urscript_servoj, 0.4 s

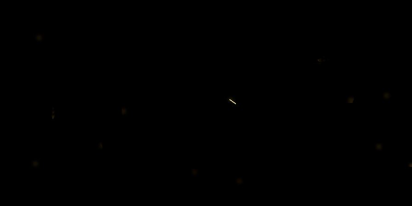R joints -7 82 7 44 48 -47 -112, 822 -117 331, 90 -38 -21, 42 67 61, 4, tips 0 2 113, 15 28 96, -15 28 95. L joints 1 66 24 40 -42 82 -124, 648 124 347, 0 0 -100, 79 61 0, 61, tips 0 43 115, 15 -41 117, -15 -41 117. Torso joints 423. Camera 923 526 811, -43 -62 -65, -82 57 0
servoj([-0.1150, 1.4370, 0.1233, 0.7669, 0.8333, -0.8282, -1.9630]) # right
rq_move(247) # right
set_thumb([0.000, 0.002, 0.113]) # right
set_index([0.015, 0.028, 0.096]) # right
set_middle([-0.015, 0.028, 0.095]) # right
servoj([0.0129, 1.1551, 0.4239, 0.7054, -0.7360, 1.4348, -2.1567]) # left
rq_move(120) # left
set_thumb([0.000, 0.043, 0.115]) # left
set_index([0.015, -0.041, 0.117]) # left
set_middle([-0.015, -0.041, 0.117]) # left
set_torso([0.423])

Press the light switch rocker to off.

servoj([-0.1169, 1.4272, 0.1204, 0.7885, 0.8277, -0.8386, -1.9494]) # right
rq_move(241) # right
set_thumb([0.000, -0.001, 0.114]) # right
servoj([0.0113, 1.1576, 0.4236, 0.7009, -0.7362, 1.4367, -2.1575]) # left
rq_move(118) # left
set_middle([-0.015, -0.042, 0.117]) # left
